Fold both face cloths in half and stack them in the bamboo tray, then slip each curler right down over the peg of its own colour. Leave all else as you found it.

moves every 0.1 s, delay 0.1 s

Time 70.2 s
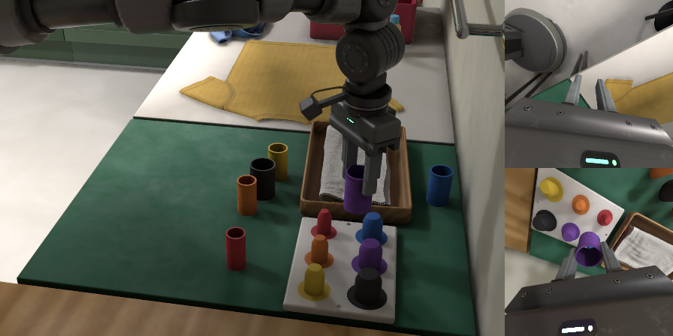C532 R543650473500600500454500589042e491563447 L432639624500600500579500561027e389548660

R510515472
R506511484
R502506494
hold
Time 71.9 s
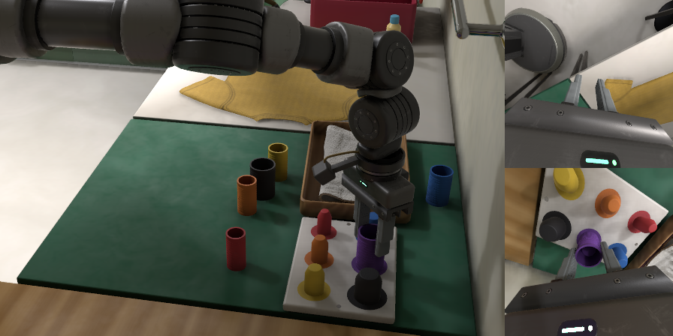C532 R547668463500600500454501589042e492575445 L432639624500600500579500561027e389548660

hold
R500501500500500500512
R500500500
hold
R500499500
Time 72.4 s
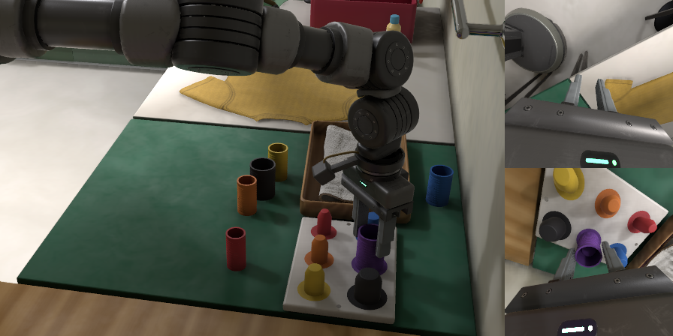C532 R547668463501600500454501589054e492575445 L432639624500600500579500561027e389548660

R499493500
R500484500
R501471502
R504460505501501498500
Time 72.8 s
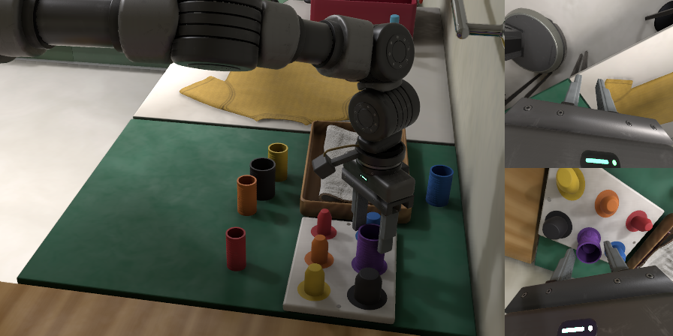C532 R547664463501600500454501589054e492573444 L432639624500600500579500561027e389548660

R511458514502504495500
R519464524502508492500
R527477534502510489500
R533489541503512487500
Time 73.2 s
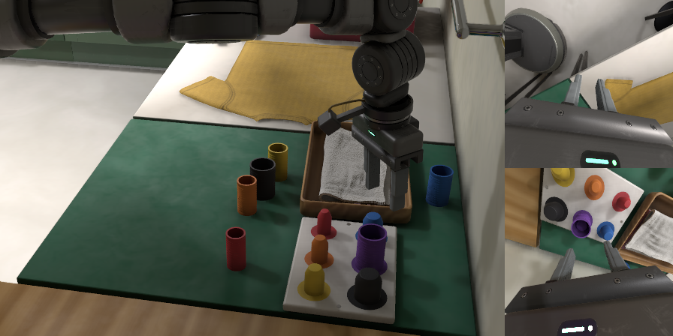C532 R552648470509600502461502592054e491566444 L432639624500600500579500561027e389548660

R535497543504513486500
R536499545504513485500
R536502544504513484500
R536506544504513484500
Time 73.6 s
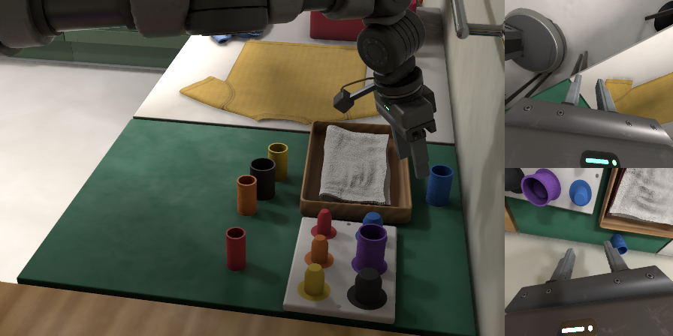C532 R567647487529596503478504598054e494567455 L432639624500600500579500561027e389548660

R534516541503512485500
R531526538503511486500
R527532534503510488500
R523531528503509490500
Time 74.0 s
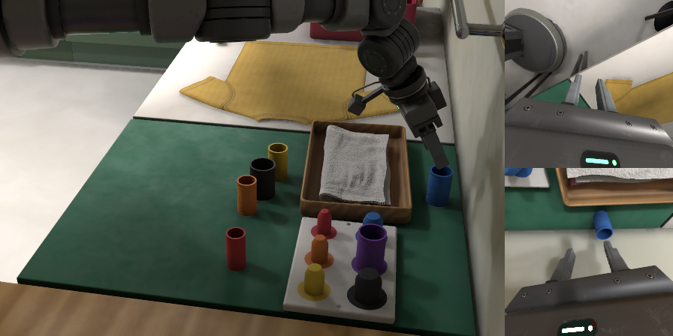C532 R580654504547588500496502600054e495576472 L432639624500600500579500561027e389547660

R517524520502506492500
R511516512501504494500
R505507505
hold
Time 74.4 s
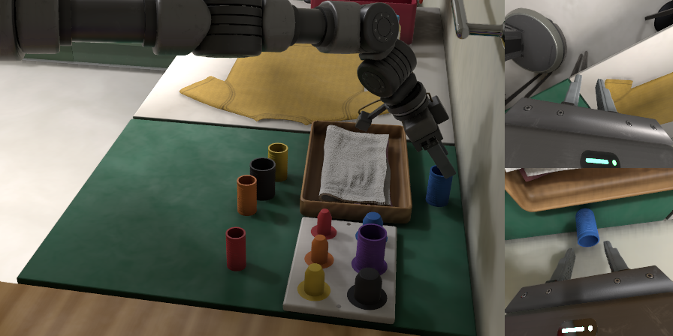C532 R586663511555583498504500600054e493589488 L432639624500600500579500561027e389547660

R501500500
hold
hold
hold
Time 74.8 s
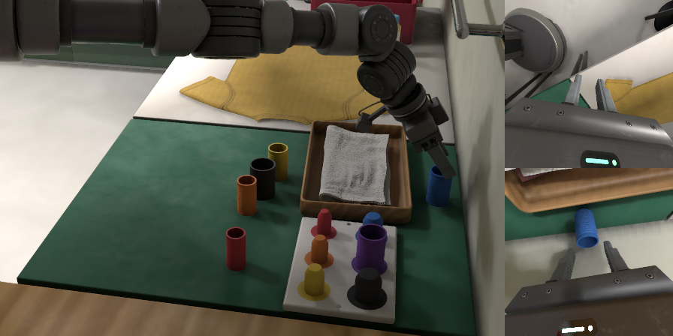C532 R587663511556583498504499600054e492590490 L432639624500600500579500561027e389548660

hold
hold
R500504500
R500509500
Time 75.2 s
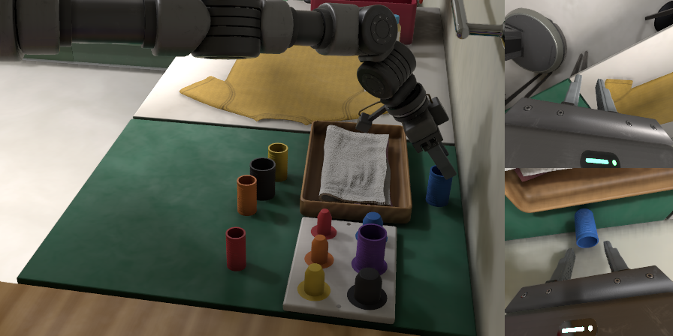C532 R587663511556583498504500600054e492590490 L432639624500600500579500561027e389548660

R500516500e494517517
R501520500
R501517502
R501511502499500500481 Le500500500
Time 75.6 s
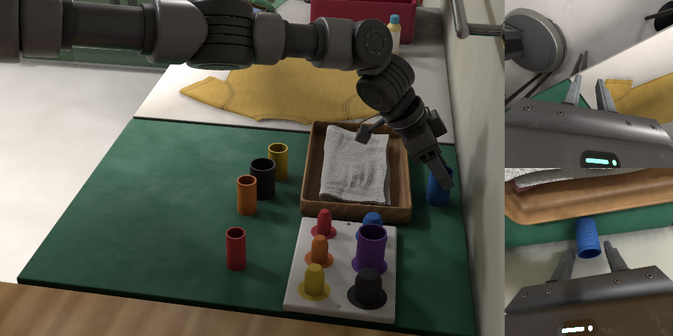C532 R587670511556583498504500600054e490596496 L432639624500600500579500561027e389547660

R501505501e498504503
R499502500e500497498
hold
hold
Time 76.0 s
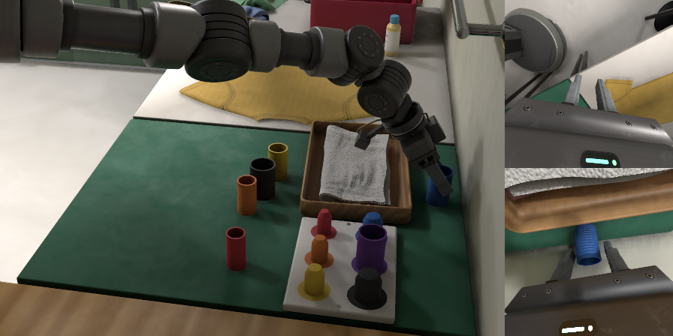C532 R587672511556583497504500600054e489599498 L432639624500600500579500561027e389547660

hold
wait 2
R500500499500500500494
hold
hold
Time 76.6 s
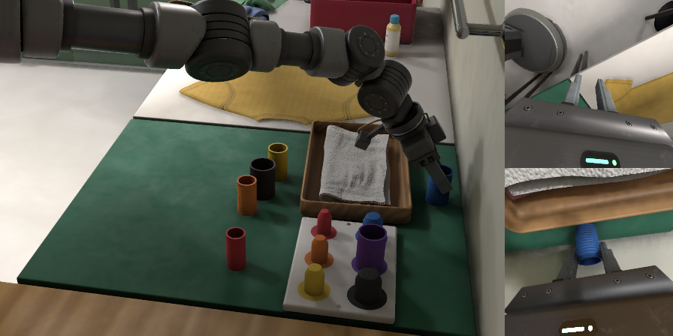C532 R587672511556583498504500600039e489599497 L432639624500600500579500561027e389547660

hold
R498499495
R495492494500498500500
R491480492501494501500e518463445
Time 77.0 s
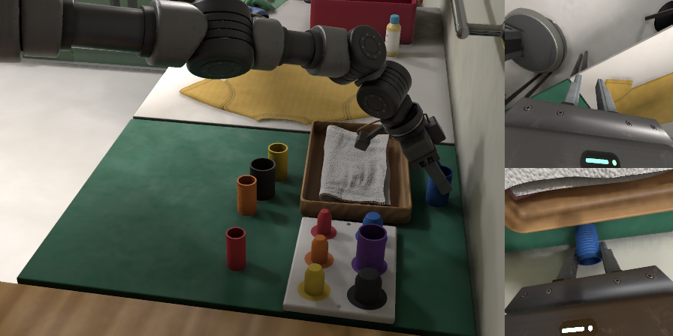C532 R587672510556583497504501600039e490598496 L432639625500600500579500561027e389547660

R488470491501491500500e515464438
R483466485500488500500e509467432
R476468480500484500500e502468428 Le500500500
R472475476500481501500e496473429
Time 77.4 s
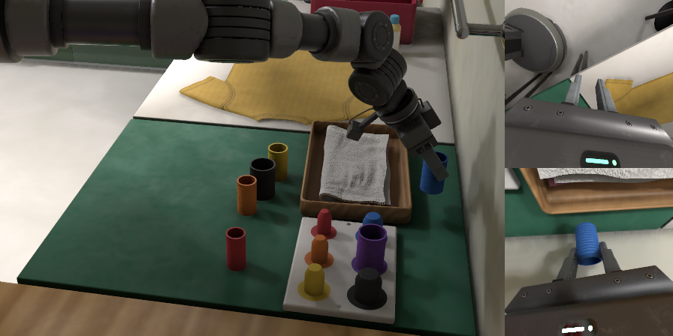C532 R581661506556583505490501600039e495583471 L432639624500600500579500561027e389548660

R470485474501481501500e491481434
R470494474501481501500
R470499474500481501500
R470502475500481501500
